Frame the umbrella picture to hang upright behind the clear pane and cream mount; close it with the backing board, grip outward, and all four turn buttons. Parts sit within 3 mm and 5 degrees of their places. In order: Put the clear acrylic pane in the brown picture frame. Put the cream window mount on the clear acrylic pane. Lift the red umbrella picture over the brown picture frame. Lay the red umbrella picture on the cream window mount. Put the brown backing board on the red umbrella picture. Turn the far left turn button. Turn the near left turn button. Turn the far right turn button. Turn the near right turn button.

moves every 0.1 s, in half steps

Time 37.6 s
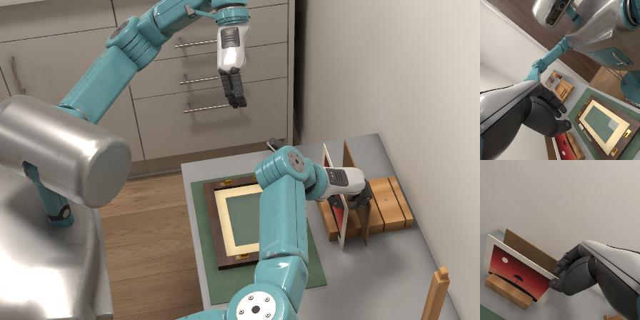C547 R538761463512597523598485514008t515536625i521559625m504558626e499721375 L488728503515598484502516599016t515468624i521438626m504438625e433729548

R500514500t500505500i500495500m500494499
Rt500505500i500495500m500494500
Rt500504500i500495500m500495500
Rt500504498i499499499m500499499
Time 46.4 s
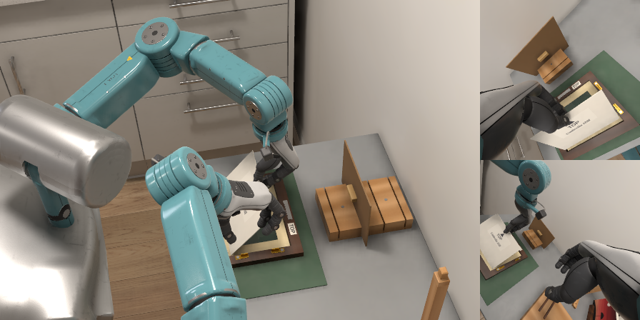C547 R493728422500600500591500542041t515519624i521575625m504575625e484698342 L498766480446584491420446473000t515461624i520450626m504447625e452717529

L502502494498500499500
L501502498496500499500
L499504504494500498500
L498504506494500500500
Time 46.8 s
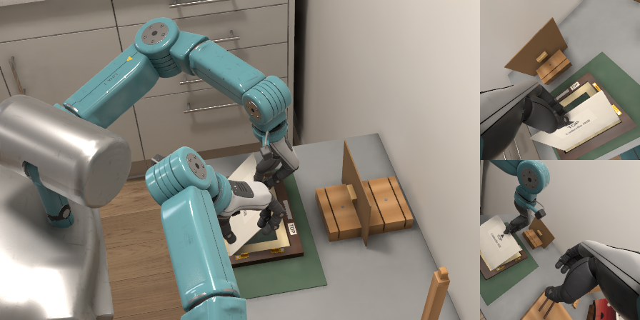C547 R493728422500600500591500542041t515519624i521575625m504575625e484698342 L498767480447584488420446474000t515461624i520450626m504447625e451718530

L500506506
hold
L498502501499500502500
L496502501t503488496i500507497
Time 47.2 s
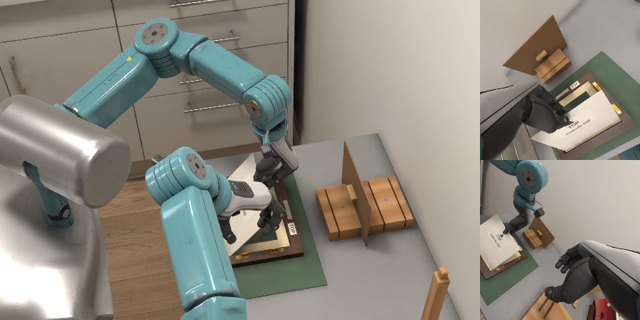C547 R493728422500600500591500542041t515519624i521575625m504575625e484698342 L498768480446583487421444475000t515461624i520450626m504447625e451719531

L496502501501500504500
L496502499501500504500
hold
L498502499
hold
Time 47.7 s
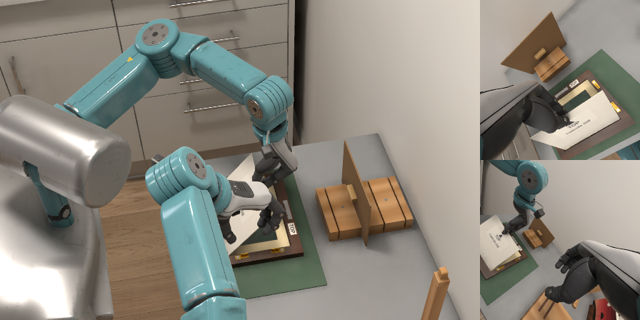C547 R493728422500600500591500542041t515519624i521575625m504575625e484698342 L497768480444582487422443475000t515461624i521450625m504447625e451719530

hold
Lt502490497i500504499
L498502499501500498500t501497499i500501500m500501500
Lt500501500i500499500m500499500
L500500500501502498500i500499500m500498500
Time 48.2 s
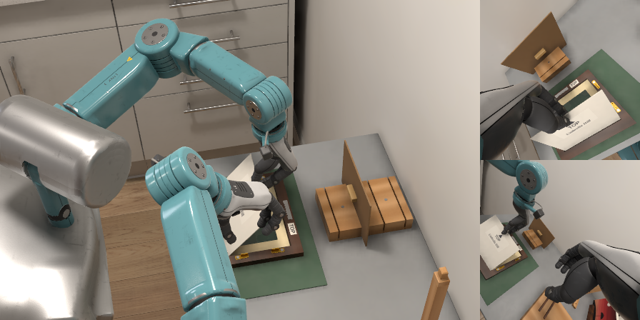C547 R493728422500600500591500542041t515519624i521575625m504575625e484698342 L497768480445583488421444475000t515463625i521450626m504446625e451719531

L504500501499506498500t500502500i500498500m500498500
L510502503495512497500t500502500i500496501m500497500
L515506504495514495500t500505500i500490501m500494500
L517510505496512491500t501510499i500481500m500490500
